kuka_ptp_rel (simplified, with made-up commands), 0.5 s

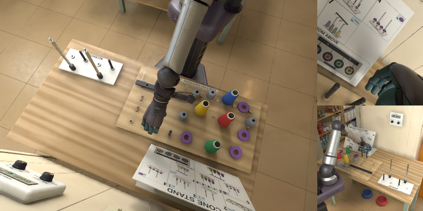R joints -33 43 -12 92 28 5 -18, 620 251 118, 6 2 -100, 95 30 6, 28, tips 15 25 124, 21 68 125, 4 68 125, -13 69 122, -28 71 109. Torso joints 755. Base. Camera 764 361 871, -27 -20 -94, -65 76 2

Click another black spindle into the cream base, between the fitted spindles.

PTP_REL {A1 3.08, A2 3.22, A3 4.22, A4 0.25, A5 -0.74, A6 -4.60, A7 -1.36}
GRIP(27.6)
